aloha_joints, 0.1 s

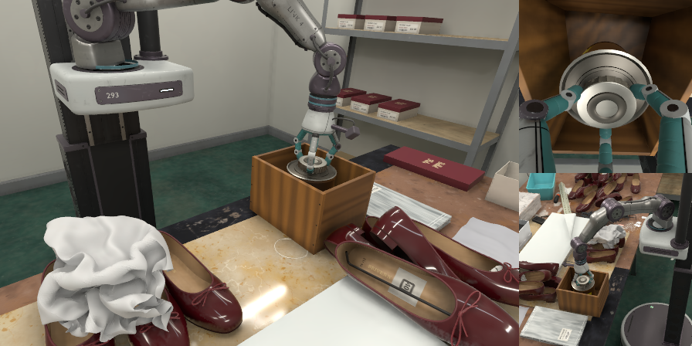R joints -45 69 66 46 161, 390 332 155, -2 -2 -100, -44 -90 2, 58, tips 0 -35 122, 32 18 123, -31 18 122. Torso joints 751. Camera 830 -208 455, -68 58 -44, 63 77 5
[-0.787, 1.197, 1.155, 0.809, 2.817, 0.48, 0.000, -0.035, 0.122, 0.032, 0.018, 0.123, -0.031, 0.018, 0.122, 0.751]

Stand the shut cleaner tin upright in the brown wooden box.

[-0.786, 1.216, 1.153, 0.790, 2.817, 0.36, 0.000, -0.003, 0.109, -0.008, -0.004, 0.100, 0.009, -0.001, 0.100, 0.751]
